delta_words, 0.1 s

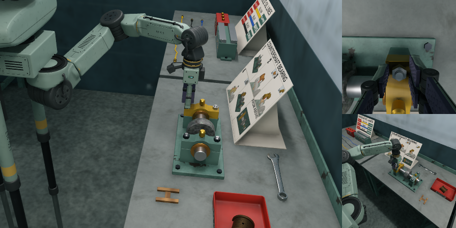R 106 665 1115, 0 100 0, 6 0 100, 28. Base. Camera 1651, 4 55 84, 100 -6 0

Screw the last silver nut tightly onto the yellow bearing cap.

R up 1 near 1 ccw 31 B500500500
